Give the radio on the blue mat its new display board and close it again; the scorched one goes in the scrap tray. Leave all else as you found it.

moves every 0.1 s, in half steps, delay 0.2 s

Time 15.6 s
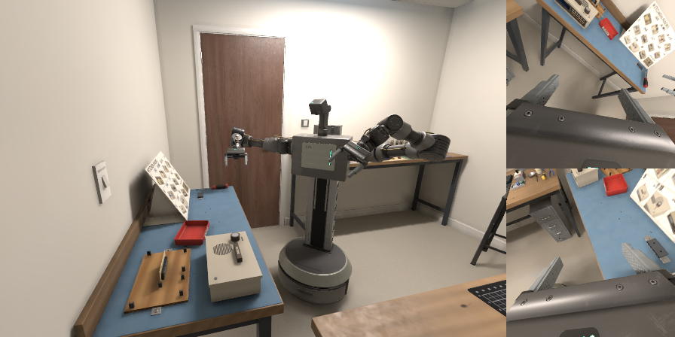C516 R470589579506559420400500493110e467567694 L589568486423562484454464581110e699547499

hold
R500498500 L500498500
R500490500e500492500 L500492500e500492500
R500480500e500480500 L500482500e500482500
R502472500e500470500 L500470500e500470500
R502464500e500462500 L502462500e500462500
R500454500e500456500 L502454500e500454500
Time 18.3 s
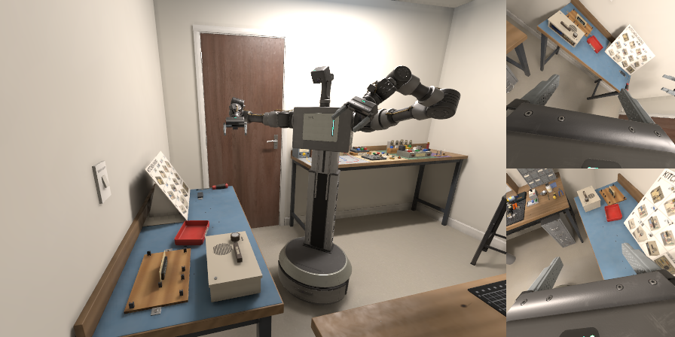C516 R469540579506559420400500493110e467520693 L589519486423562484454464581110e698500499

R500458500e500456500 L500456500e500456500
R500454500e500456500 L500454500e500456500
R502456500e500458500 L502458500e500458500
R502458500e500458500 L502460500e502458500
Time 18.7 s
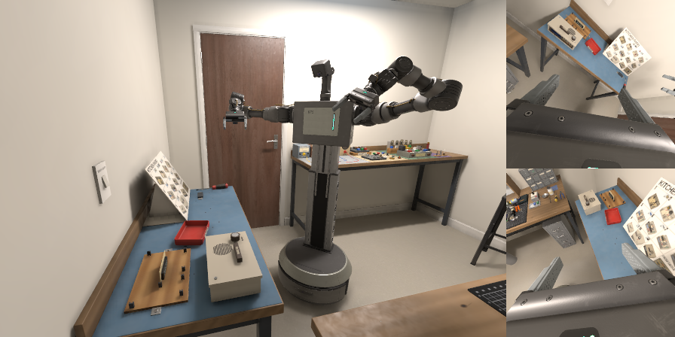C516 R469530579506559420400500493110e467509693 L589509486423562484454464581110e698489499

R500460500e502456502 L500460500e502458500
R500464500e502458504 L500464500e502462500
R500474502e502464504 L500474500e502470498
R500482500e502476502 L500484500e502480498
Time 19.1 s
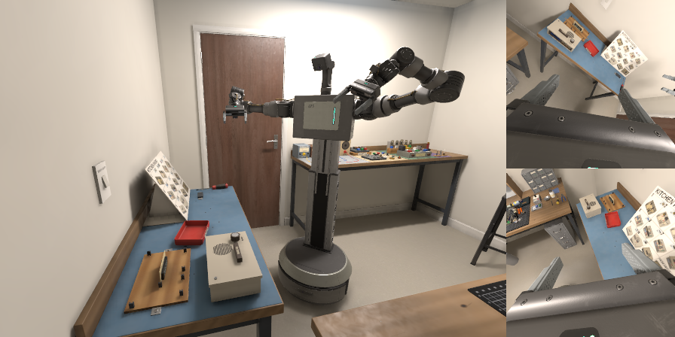C516 R470523579506559420400500493110e467503693 L589502486423562484454464581110e699483499

hold
R500500500
L500498500
hold
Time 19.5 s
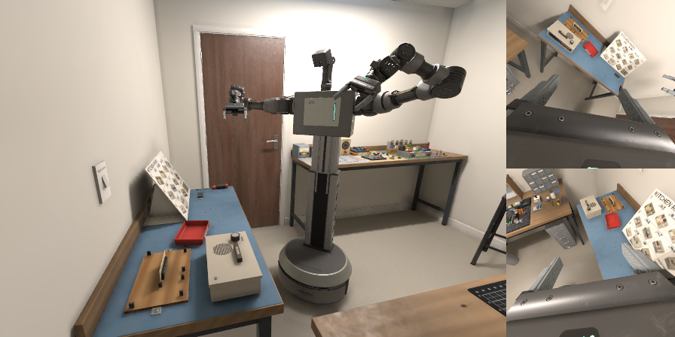C516 R470520579506559420400500493110e467498694 L589499486424562484454464581110e699479499

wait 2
B502500501
B508500505
B517500510
B526500515
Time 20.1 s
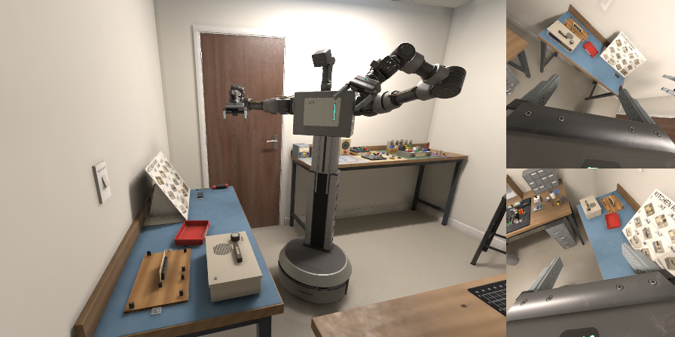C516 R470520579506559420400500493110e467498693 L589499486423562484454464581110e699479498

B535501520
B542501524
L500502492 B548501527
R502500496 B555501530
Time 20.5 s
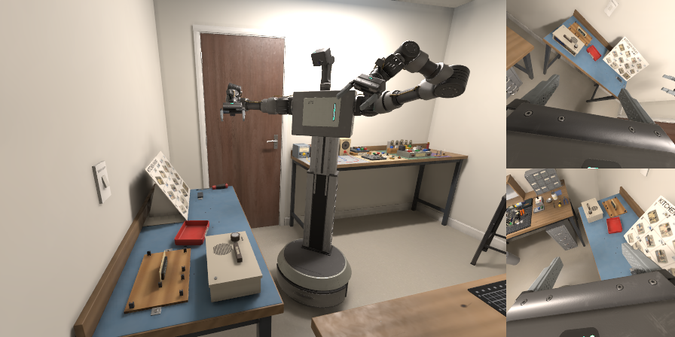C516 R467520564509559420401500489110e460498678 L590499477424562480450464579110e699479493

B560502535
L500502496 B564502536
B568502538
B570503539
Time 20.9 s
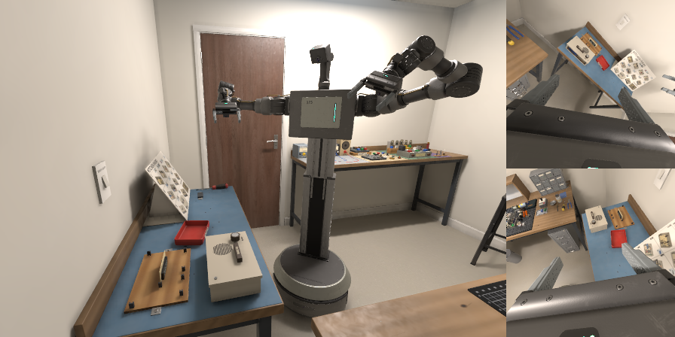C516 R464520530516559421402500480110e446498644 L594499454426562474444464574110e702479481

B572503541
B572503539
B571503538
B568503538
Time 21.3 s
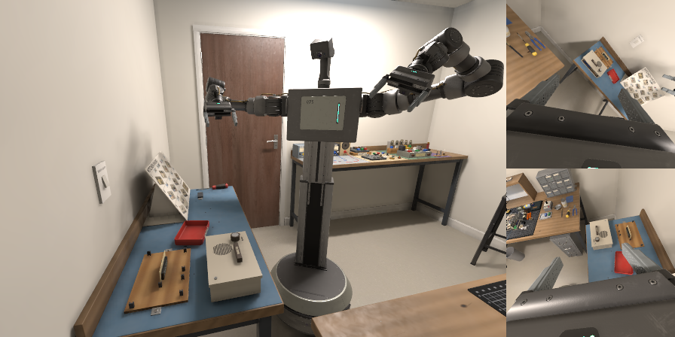C516 R464520485526559424405500468110e433498596 L602499426430562465435464567110e706479466

B566502536
B563502534
B557502532
B552502530
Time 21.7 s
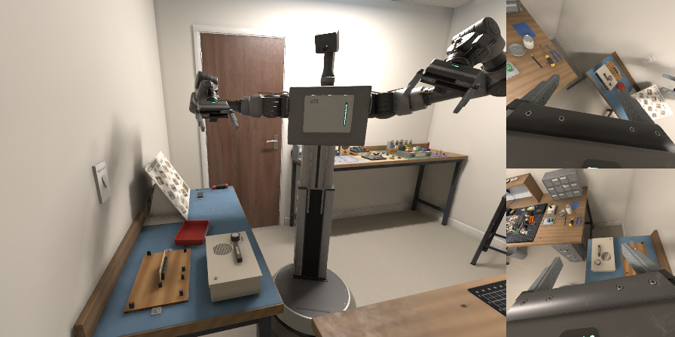C516 R469520442534559427409500458110e425498549 L613499399434562458428464559110e712479450

B544501524
B538501520
B530501516
R498498508 L498498506 B521501512
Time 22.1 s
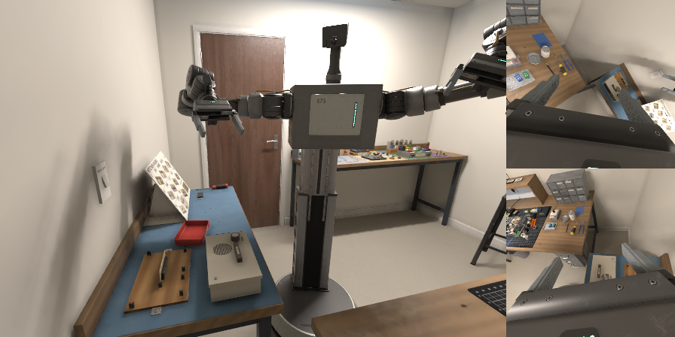C516 R477520407541559431414500449110e423498507 L625499377439562452423464552110e718479437

B513501507
B505501502
B502501495
B502500485
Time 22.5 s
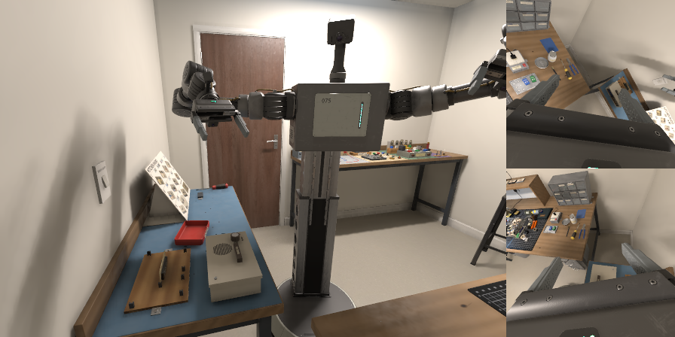C516 R480521396543559432415500447110e424498497 L629500370440562450421464550110e720479434

B505500474
R496502496 L496500494 B508500464
B510500455
R496502498 B512500445
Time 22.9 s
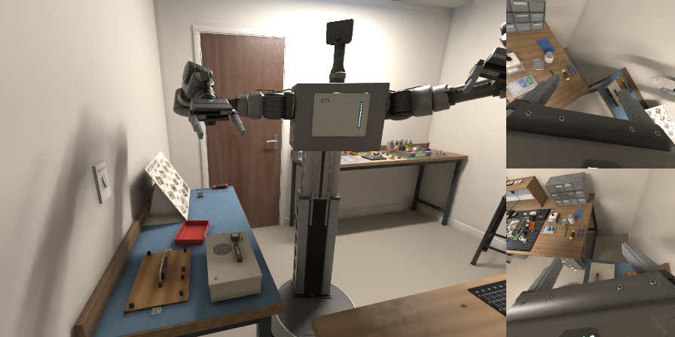C516 R474520402539559429413499451110e423498506 L621499368437562453424464554110e714479423

L496500502 B513500438
B514500432
R500498504 B515499425
L498500500 B516499420
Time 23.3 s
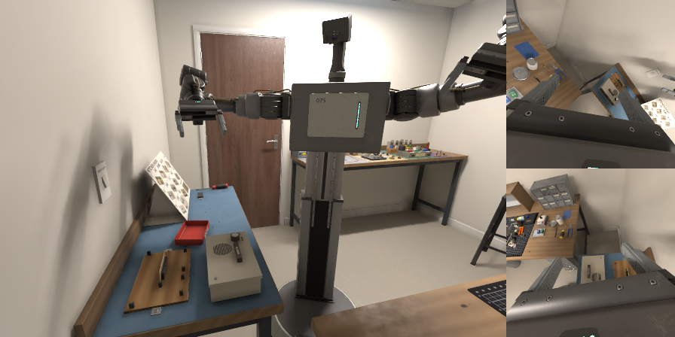C516 R457520415527559424406500466110e424498529 L597499358431562464433464565110e696478396

R498500500 B517499417
B518499415
B518499414
B518499414
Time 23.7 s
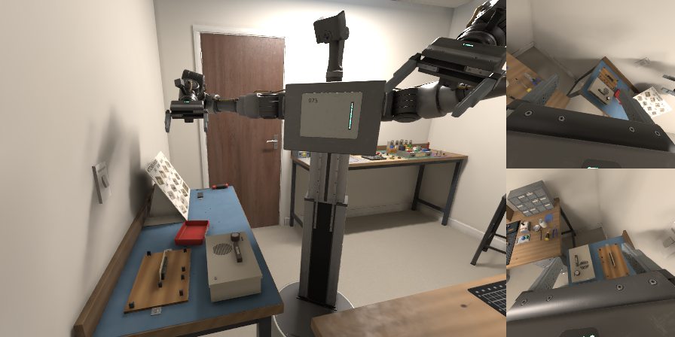C516 R440520436512559420401500485110e429498551 L565499353425562478448464577110e674478373

B518499416
B517499419
B516499424
B514499430
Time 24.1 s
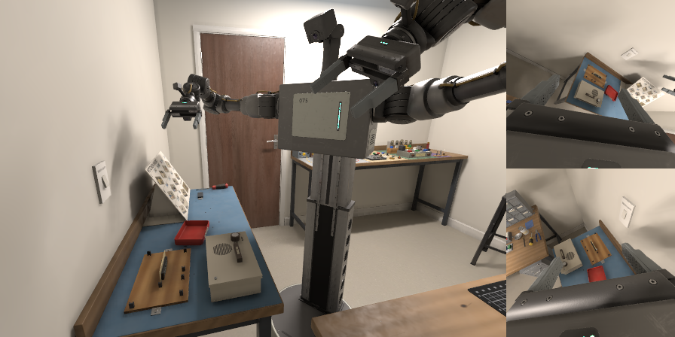C516 R424520469490559420401500512110e446498586 L522499355422562499470464589110e628478344

B513499438
B512499446
L504498500 B510500455
R500500496 B507500465
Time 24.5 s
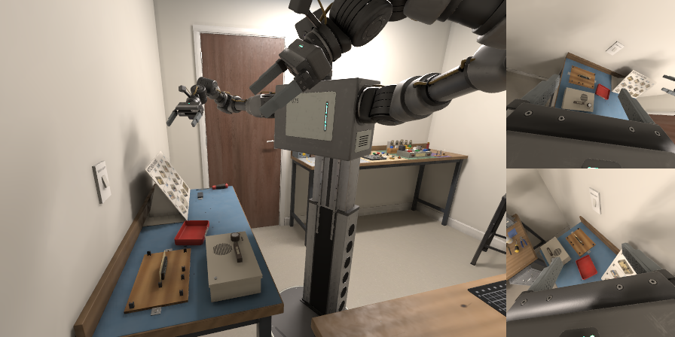C516 R418520493476559423404500529110e459498601 L495499363423562513486464592110e603478335

B505500475
L504500498 B504500485
R502498498 L506500496
R502498496 L504500496
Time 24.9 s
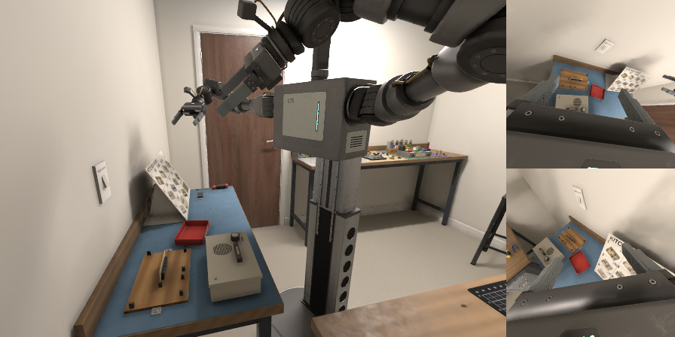C516 R417520509467559426408500540110e470498611 L479499371425562522497464593110e581478330

hold
hold
hold
hold
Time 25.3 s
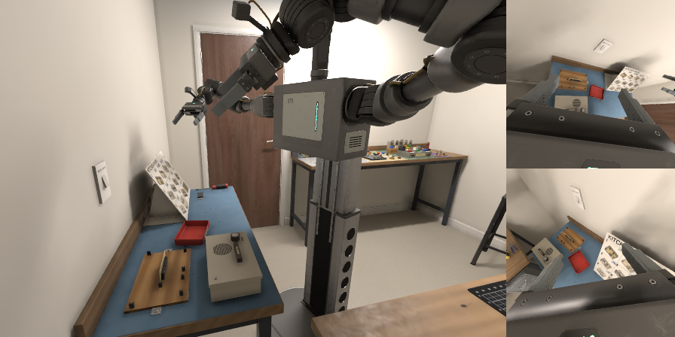C516 R417520509467559426409500541110e469498611 L479499370425562522498464593110e582479330

R499508488500498500460 L500512506498500500460
R497516472502494498460 L501528514498500498460
R493532444504486496460 L501556526494500496460
R490544421506480496460 L498580536492502494460
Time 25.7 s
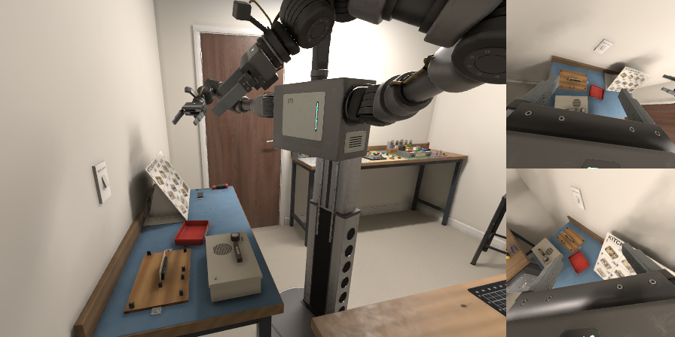C516 R417521507468559426408500540110e467498609 L479500371425563521497465594106e581479330

R488558403506476494460 L496600546490502494466
R493566396508474494460 L498608552490502494500
R501572394508474496460 L499610556490502494500
R509572398508476496460 L501608556490502494500e442526509
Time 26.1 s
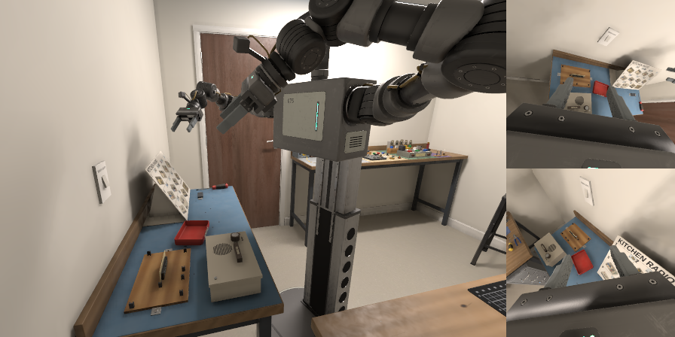C516 R415530491480563425404502527056e451501596 L479516379428566518497470595050e574485330

R516572403508478496466 L502608554488502493500e433530513
R522576405508478496500 L504608554488500491500
R528578407508476498500e452530412 L501612556488502491500
R532580409508476498500e458532410 L500610554488502493500
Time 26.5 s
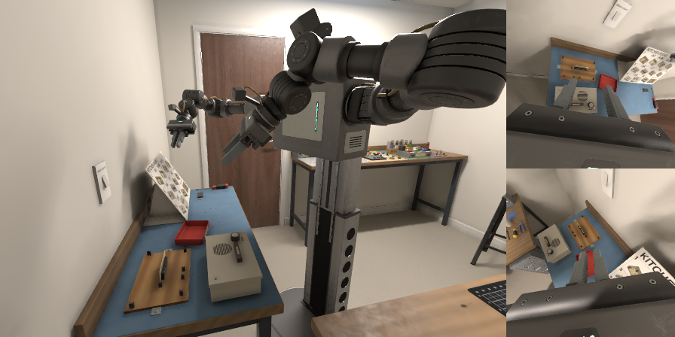C516 R417545471495568427401503510000e438507578 L479538390431571514497478597050e561491332

R538580414508478500500e462530406 L502612554490502494500
R544582416508478500500 L504610554490500494500
R550582420508478500500 L504608554488500491500
R556582422508476500500 L501608556488502491500
